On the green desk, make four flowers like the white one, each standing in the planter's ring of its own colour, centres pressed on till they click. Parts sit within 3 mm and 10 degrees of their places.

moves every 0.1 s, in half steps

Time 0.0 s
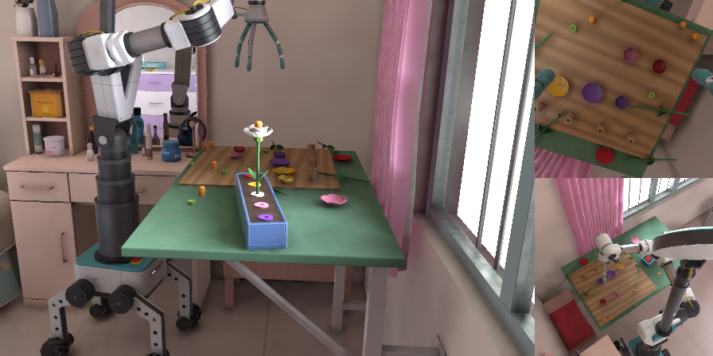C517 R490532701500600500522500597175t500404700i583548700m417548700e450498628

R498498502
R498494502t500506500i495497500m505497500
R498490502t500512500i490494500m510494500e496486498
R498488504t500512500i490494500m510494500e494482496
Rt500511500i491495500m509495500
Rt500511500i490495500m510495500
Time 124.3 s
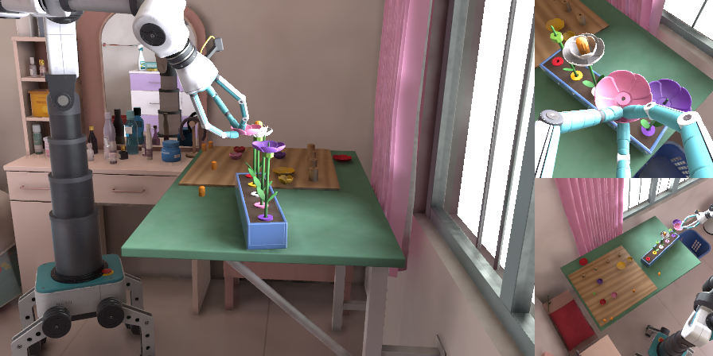C517 R482553522547575546535532412003t500493699i505501699m490505700e362483525

R453498461500500504500
R468498476
hold
hold
hold
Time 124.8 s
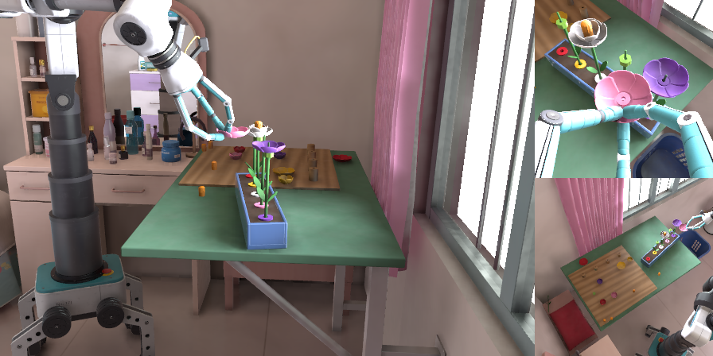C517 R476553517546576546534533412003t500493699i505501699m490505700e359483524

hold
R515496517
R535496536
R561498560
R578500576
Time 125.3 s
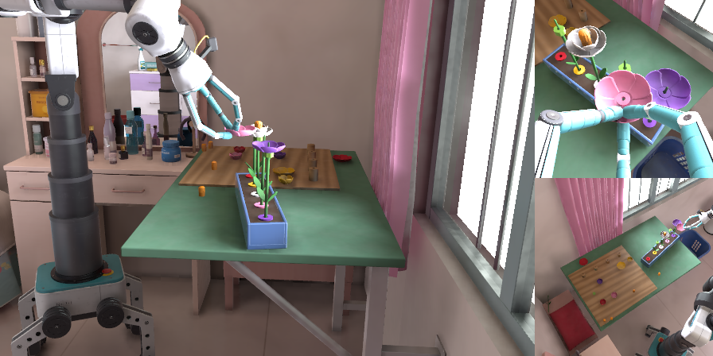C517 R481553522546576546534533412003t500493699i505501699m490505700e362483525

R580500578
R571502571
R550506552
R530510532
R511512515
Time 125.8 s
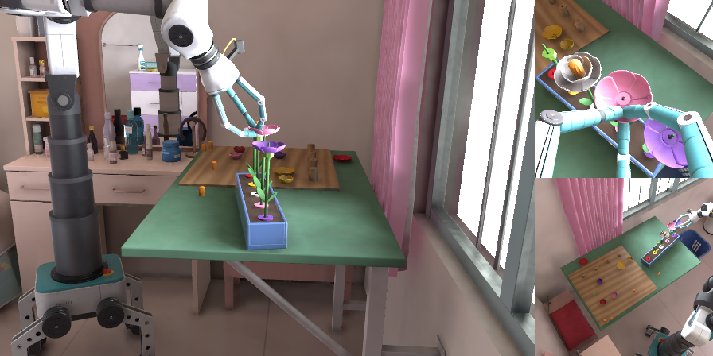C517 R493555532545576546534533412003t500493699i505501699m490505700e371482526

R503512508
R498510504m507496498
hold
hold
hold
hold
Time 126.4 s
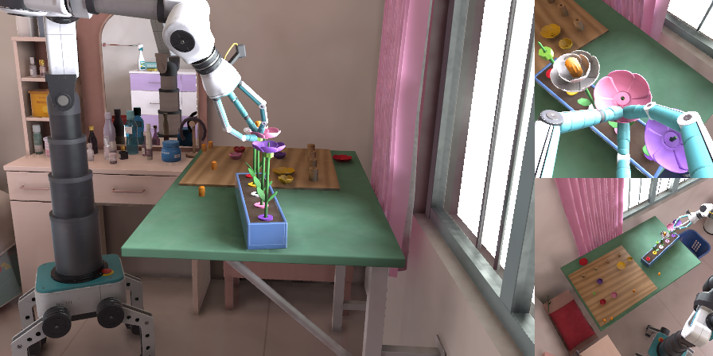C517 R493557533546576546534533412003t500493699i505501699m490505700e372482526

R498504502t500507497i488495495m512493495e510508501
R498510502t500513494i482491491m519489491e512510503
R498514502t500514494i480490490m521488490
R496514502t500510496i485492493m515491493
R496510502t500503499i495498498m505497498
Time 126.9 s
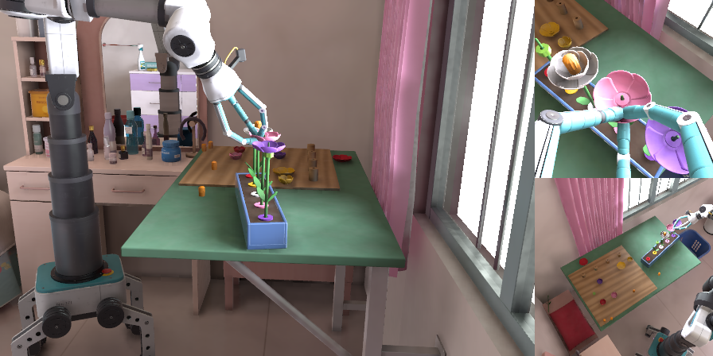C517 R493559533546576546534533412001t500494698i505501698m491505699e373483526

R496506502t500499500i501500500m499500500
Rt500498500i502501500m499501500
Rt500498500i502501500m498501500
Rt500497500i502502500m498501500
Rt500494501i506504500m495503500
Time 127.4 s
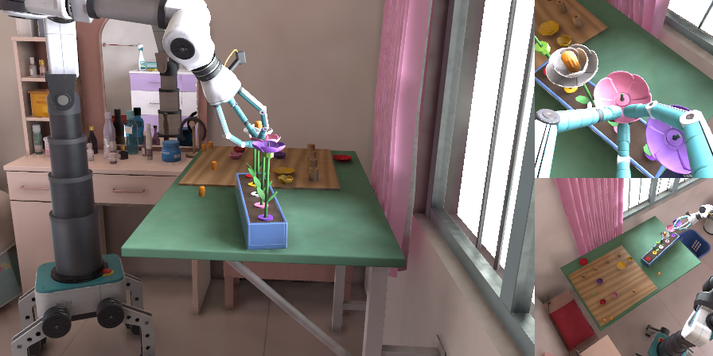C517 R493560533546576546534533412009t500490698i508503699m487507700e373483526

Rt500492501i508506501
Rm498502500
hold
Rt500499500i502502500
Ri501501500
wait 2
R485484491
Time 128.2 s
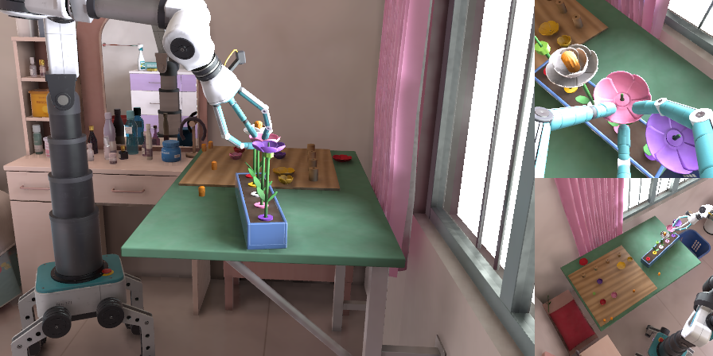C517 R493560533546576546534533412023t500483699i516509699m484509700e373483526

R472472480
R455450467494496496500
R445434468488488495500
R447428492473470488500
R456432525456454481500
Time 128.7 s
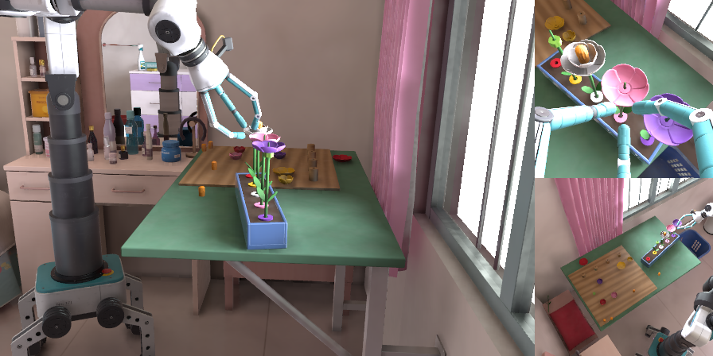C517 R486552528546577544539527412023t500483699i516509699m484509700e365482525

R473446564444436476500
R487460591436426473500t500499500e486494497
R498474612432418475500t500503499i494497498m506496498e508498499
R507484622430416477500t500500501i499500500m501499500
R514492629432414481500t500504499i495497498m505497498
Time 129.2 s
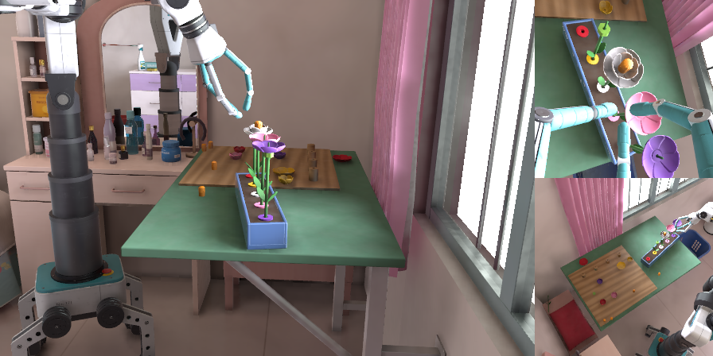C517 R483545543541586531577486438017t500484699i512507698m488507699e361481525

R518498633435412483500t500499501i503501501m497502501
R520502637437412487500i502501501
R522506637437410491500
R524510639439410494500
R524514639440410498500
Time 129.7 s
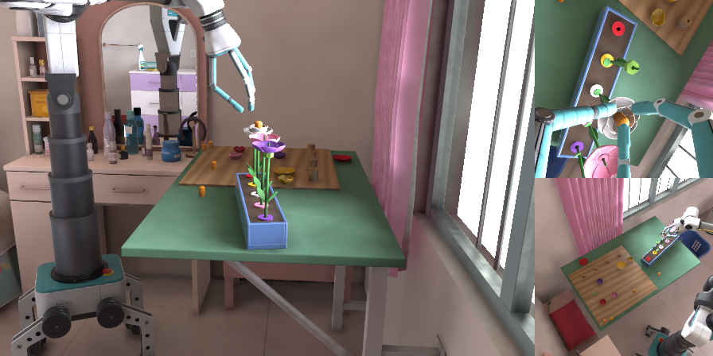C517 R487547567535593514593464502021t500483700i515508699m485509699e375479526

R526518638442410500500
R526520638442410504500
R528522638444410506500
R528524640447408510500
R528528638447408514500
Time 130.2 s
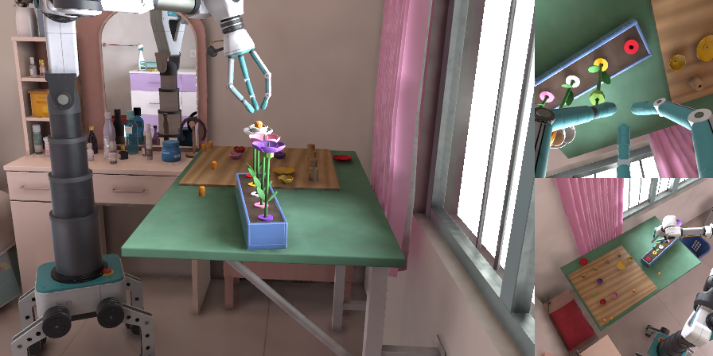C517 R493551592529596497573480566021t500483700i515508699m485509699e401482536

R528530638449410518500
R528534638449410520500e641526616
R530536638452410524500e632524625
R530540638452410526500e622516633
R532542636454410529500
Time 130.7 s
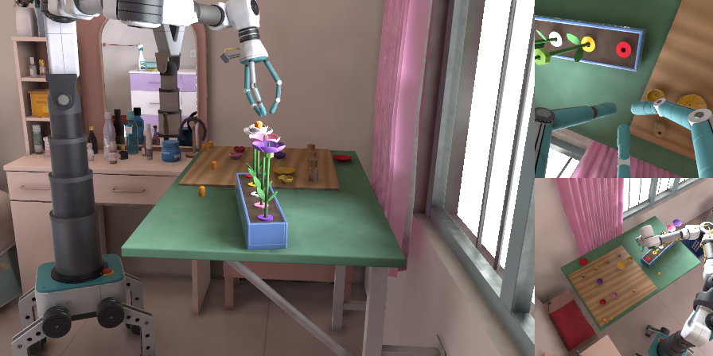C517 R499558617522596480522515596021t500483700i515508699m485509699e428487558

R532546634454412533500
R532552632456412535500
R532558632457412539500
R532564628459414541500
R531572626461414543500
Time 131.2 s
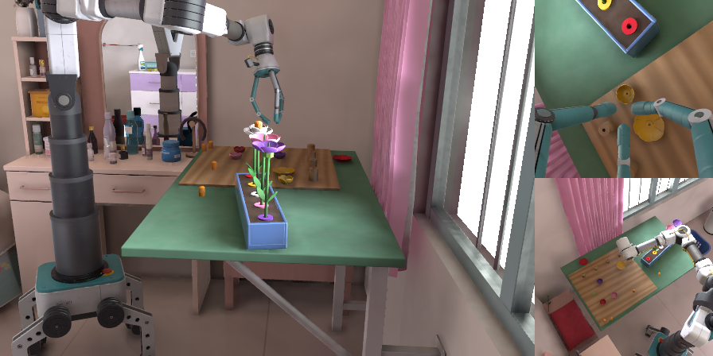C517 R505568638515592465466538586021t500483700i515508699m485509699e446491590

R531580620463418545500
R530594610465420547500
R529606594469426546500
R523612568475440540500e484560668
R517610541482454529500
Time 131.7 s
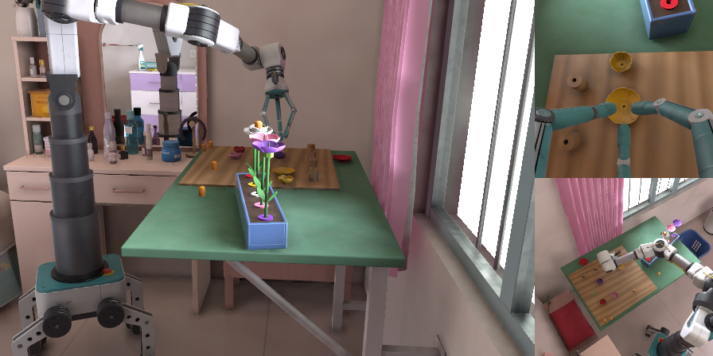C517 R511587660508586449415533542021t500483700i515508699m485509699e450500627

R509592515489470519500
R504570498
R502540494
R498520494
hold
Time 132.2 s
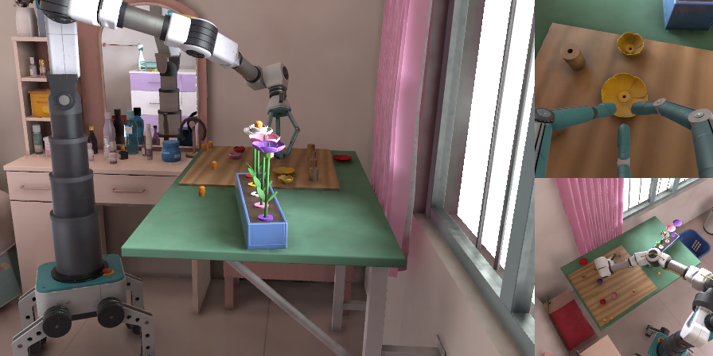C517 R513600661508584446408527529021t500483700i515508699m485509699e447507637

hold
hold
hold
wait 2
R498496498
hold
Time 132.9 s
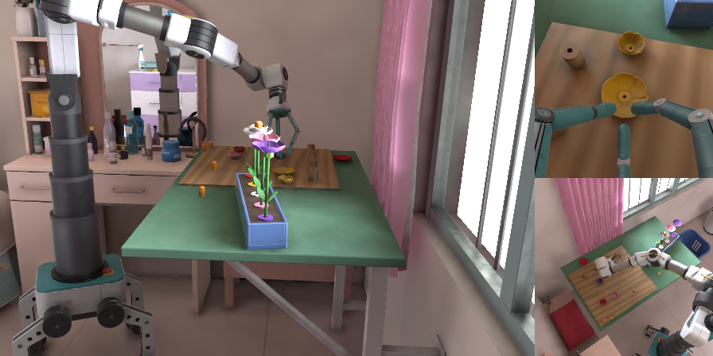C517 R513601661508584446408527529021t500483700i515508699m485509699e447507637

hold
hold
hold
R496514496498498500500
R495532490
R493548488
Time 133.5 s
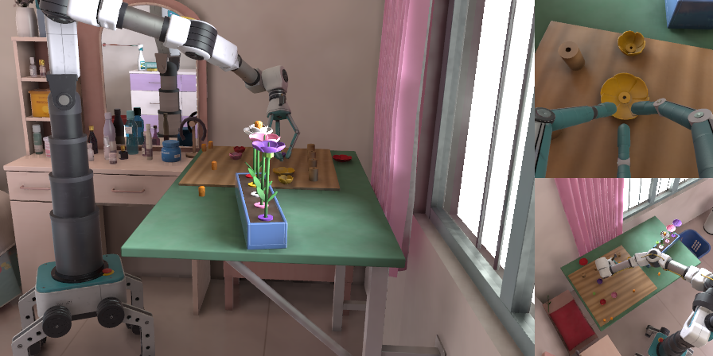C517 R513604660508584446408527528021t500483700i515508699m485509699e447508637

R495550486500498500500
R497542486
R497530486
R499518490
hold
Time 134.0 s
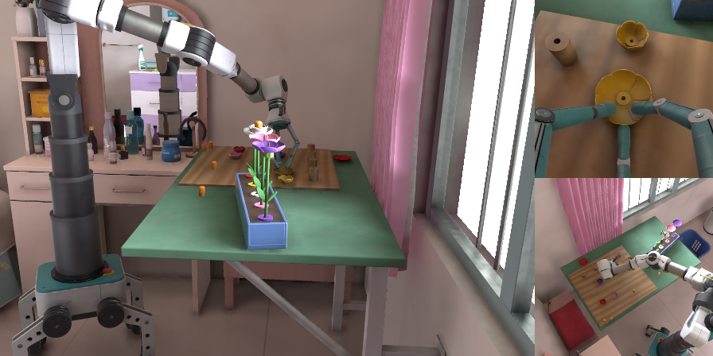C517 R513611657509584446408527527021t500483700i515508699m485509699e445513638

hold
hold
Rt500503500i498499500m502499500
Rt500505500i496498500m504498500
R496498500t500505500i496498500
Rt500505500i496498500m504498500
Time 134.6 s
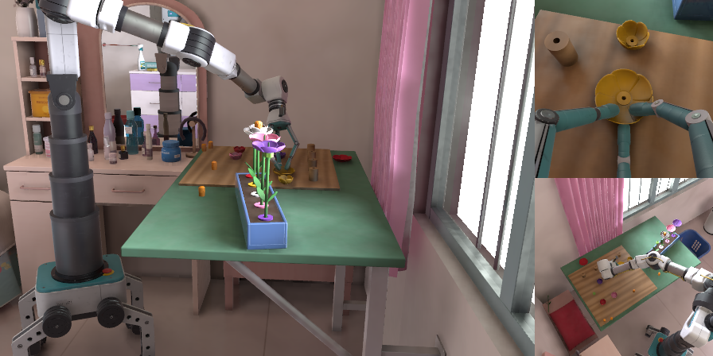C517 R513611657509584446408527527013t500488700i511507699m488507699e445514638

Rt500505500i496497500m504497500
Rt500505500i496497500m504497500
Rt500501500i495497500m500499500
Ri495498500
Ri495498499m500500499
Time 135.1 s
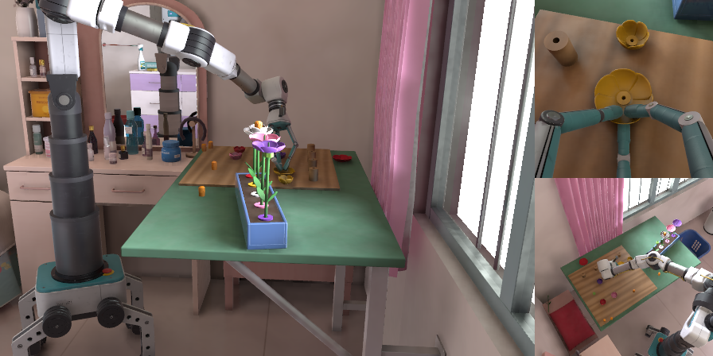C517 R513611657509584446408527527006t500491700i506503700m488506700e445514638

Rt500505499i496498498m507496498
Rt500509497i492496496m513493496
Rt500510496i490495495m514493495
hold
R496498500t500508497
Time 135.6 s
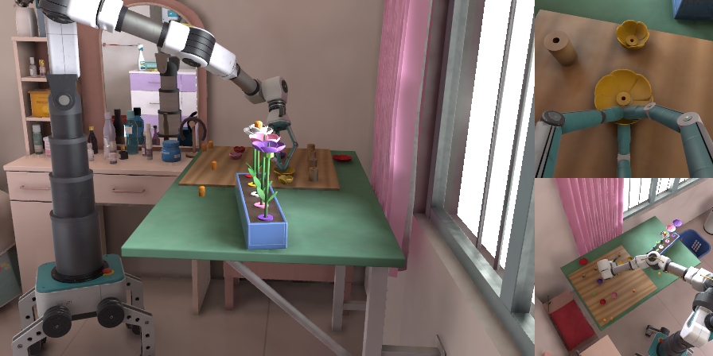C517 R513611657509584446408527527002t500494699i505502699m490506700e445514638

hold
R496500500
hold
hold
hold
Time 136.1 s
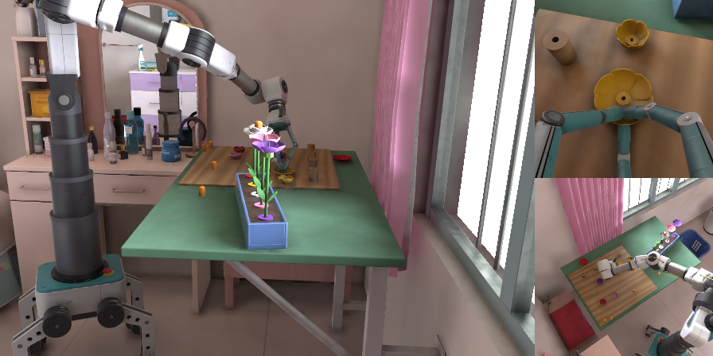C517 R513612657509584446408527527002t500494699i505502699m490506700e445514638

R498478500i491496496m512493495
R496452498t500506498i492496497m511494496
R491412493i493497497m510494496e524444450
R483376483500502498500e533424427
R476348474498504500500t500505498m509494496e530408416
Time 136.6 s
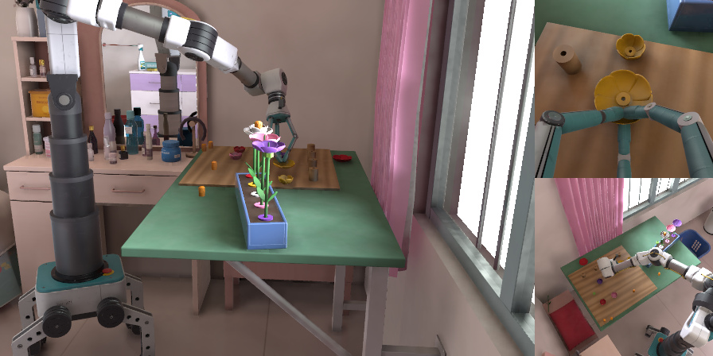C517 R513602656509584446408528527002t500494699i505502699m490506700e448507631

R469334462498506500500i494497497e525408410
R464332449494512500500e516410413
R461336431492516501500i494497498m509495497e512394419
R457354409490522501500e504374421
R453374385488526501500
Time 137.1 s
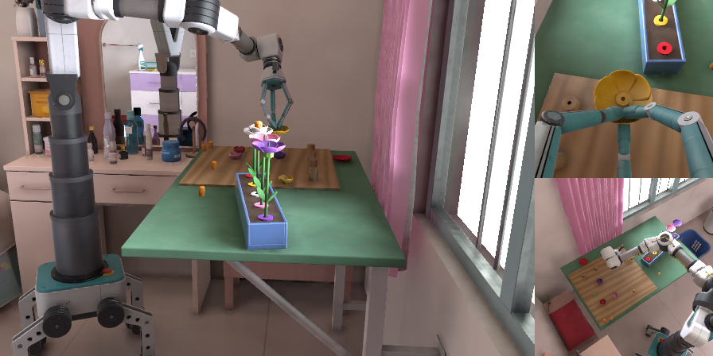C517 R506572646506582443410529532003t500494699i505502699m490506700e451487613

R450402363486530501500
R449426349486530501500e478430397
R451444355488524501500
R456454371490516501500
R465462400494510502500
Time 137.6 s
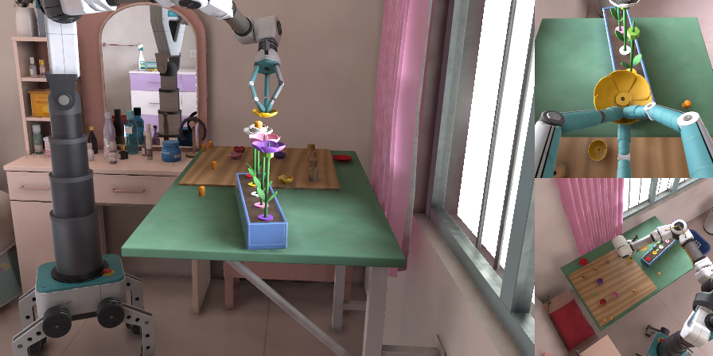C517 R497557619497578437417533544003t500494699i505502699m490506700e447473593

R473470428
R485478459
hold
hold
R496496500
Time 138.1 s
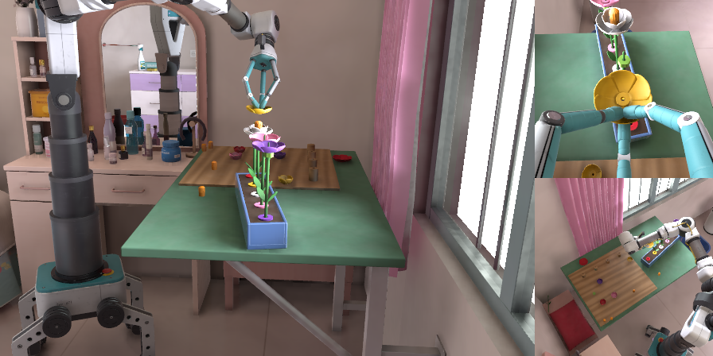C517 R494553609495577436417532546003t500494699i505502699m490506700e444471585

hold
hold
R495498480500502500500
R493498456
R492498420500504500500
R488500397500506498500e464500426
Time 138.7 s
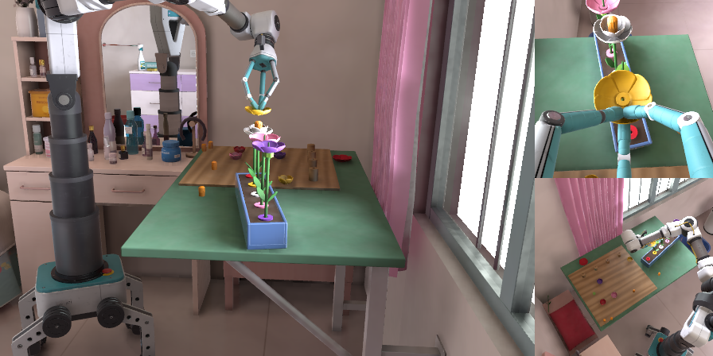C517 R493553602494577436418532547003t500494699i505502699m490506700e442472581

R488502393e462504427
R489504405500506500500t500505499i493498498m508494497
R491508434
R495510462
R497512484498500500500
